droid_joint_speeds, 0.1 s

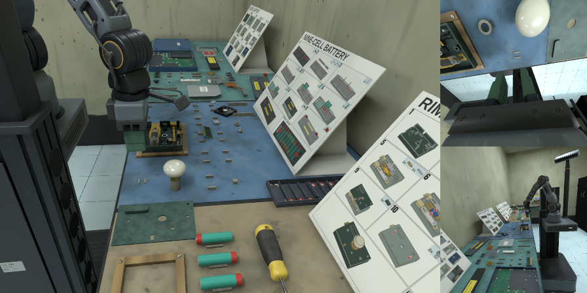R joints 125 16 126 -1 38 -35, -146 -289 904, 0 1 -100, -100 0 0, 27. Torso joints 479. Base. Camera -712 -371 1225, 85 -15 -51, -15 -99 4

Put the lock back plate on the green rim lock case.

[-0.03, -0.03, 0.03, -0.02, -0.01, 0.05, 0.71, 0.000, -0.239, 0.000, 0.00]
